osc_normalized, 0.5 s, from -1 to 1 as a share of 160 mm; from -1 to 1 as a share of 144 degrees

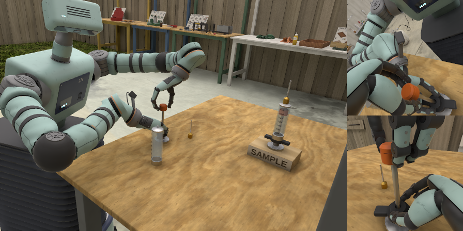R 512 -6 40, 19 70 -69, 97 -26 0, 13, tips 16 21 104, 16 56 106, 5 38 53. L 513 1 137, 0 0 -100, 72 70 0, 33, tips 13 -16 105, 20 -62 105, 6 -62 105. Base. Camera 769 -837 480, -23 89 -39, 96 27 5

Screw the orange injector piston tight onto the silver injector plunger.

[-0.001, 0.003, 0.001, 0.000, 0.000, 0.000, 1.00, 0.000, 0.000, 0.000, 0.000, 0.000, 0.000, 0.000, 0.000, 0.000, 0.001, 0.003, -0.004, 0.003, 0.000, 0.302, 0.13, 0.000, 0.000, 0.000, 0.000, 0.000, 0.000, 0.000, 0.000, 0.000, 0.000, 0.000, 0.000]
